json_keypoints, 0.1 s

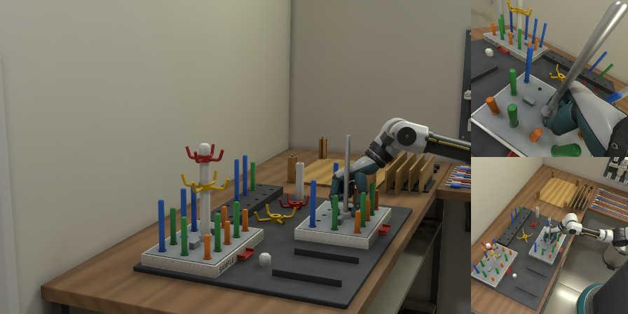R 611 -271 54, 10 31 -95, 97 -25 2, 10, tips 12 30 124, 16 65 125, 6 45 63, -10 43 56, -22 42 51. Base. Camera 850 1311 541, 1 -98 -22, -100 -2 0
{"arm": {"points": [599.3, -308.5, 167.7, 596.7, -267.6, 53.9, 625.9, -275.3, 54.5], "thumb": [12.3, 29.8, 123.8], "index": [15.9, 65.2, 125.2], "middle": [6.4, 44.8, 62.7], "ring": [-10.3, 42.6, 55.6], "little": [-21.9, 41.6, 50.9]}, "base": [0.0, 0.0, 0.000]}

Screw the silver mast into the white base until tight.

{"arm": {"points": [599.9, -309.4, 168.7, 602.5, -269.7, 55.0, 621.8, -274.9, 55.4], "thumb": [23.3, 64.8, 107.8], "index": [21.4, 32.1, 109.1], "middle": [6.4, 44.6, 63.4], "ring": [-10.7, 42.2, 56.1], "little": [-21.5, 41.6, 50.9]}}
